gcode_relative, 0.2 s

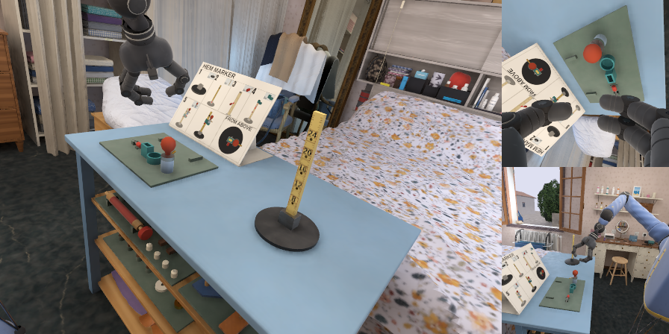R 628 121 222, 32 48 -82, -95 14 -29, 34, tips 0 -29 158, 15 28 160, -15 28 160. Base. Camera 487 -648 422, 46 78 -43, 89 -43 18

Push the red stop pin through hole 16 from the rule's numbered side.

G91 G1 X-12.4 Y41.9 Z-14.7 A-5.8 B2.6 C4.8 S34.0
